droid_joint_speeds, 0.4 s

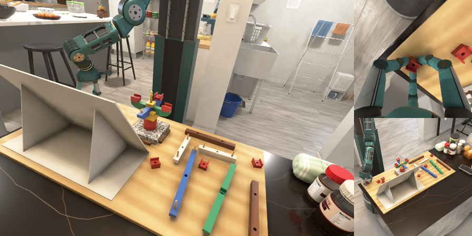R joints 42 20 44 -33 -88 -49, 286 -265 28, 0 -1 -100, 96 27 0, 26, tips 0 -19 150, 19 11 152, -19 11 152. Torso joints 831. Base. Camera 888 321 444, -82 -21 -54, -32 94 12

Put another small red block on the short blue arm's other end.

[-0.02, -0.09, 0.28, -0.01, -0.15, -0.12, 0.93, 0.000, 0.000, 0.000, -0.003, 0.001, 0.000, 0.000, 0.000, 0.000, 0.000, 0.000, 0.000, 0.000]
